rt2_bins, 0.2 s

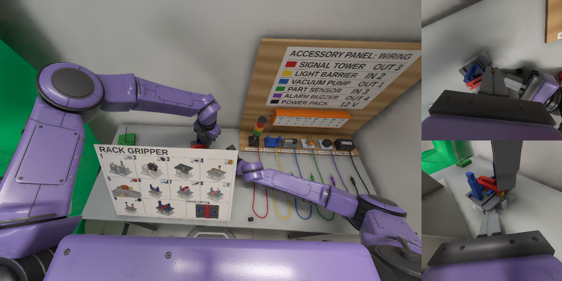R 453 15 871, 47 77 -42, 85 -52 0, 0. L 499 24 925, 0 -1 -100, -51 -86 1, 5. Base. Head 1 58. Camera 119 2 1537, 54 1 -84, 3 -100 0

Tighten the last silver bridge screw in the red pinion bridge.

0 128 128 128 128 128 128 254 126 126 127 128 128 48 255 128 128 128 128 128
